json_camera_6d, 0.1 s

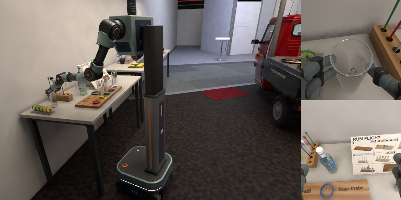R -479 -562 1756, -73 54 41, 23 -37 90, 126, tips 0 -76 145, 12 74 147, -12 74 147. L -829 -62 1519, -67 48 57, 46 -35 82, 46, tips 0 32 145, 12 -31 146, -12 -31 146. Base. Camera 1430, -2 -93 -38
{"right": {"position": [-0.479, -0.562, 1.756], "rotation": [-0.642, -0.753, -0.146, 0.228, -0.369, 0.901], "gripper": 0.126, "thumb": [0.000, -0.076, 0.145], "index": [0.012, 0.074, 0.147], "middle": [-0.012, 0.074, 0.147]}, "left": {"position": [-0.829, -0.062, 1.519], "rotation": [-0.590, -0.807, -0.015, 0.456, -0.349, 0.819], "gripper": 0.046, "thumb": [0.000, 0.032, 0.145], "index": [0.012, -0.031, 0.146], "middle": [-0.012, -0.031, 0.146]}, "base": [0.000, 0.000, 0.000]}

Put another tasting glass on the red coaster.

{"right": {"position": [-0.479, -0.562, 1.756], "rotation": [-0.642, -0.753, -0.146, 0.228, -0.369, 0.901], "gripper": 0.126, "thumb": [0.000, -0.076, 0.145], "index": [0.012, 0.074, 0.147], "middle": [-0.012, 0.074, 0.147]}, "left": {"position": [-0.830, -0.062, 1.519], "rotation": [-0.590, -0.807, -0.015, 0.456, -0.348, 0.819], "gripper": 0.029, "thumb": [0.000, 0.015, 0.141], "index": [0.012, -0.017, 0.143], "middle": [-0.012, -0.016, 0.143]}, "base": [0.000, 0.000, 0.000]}
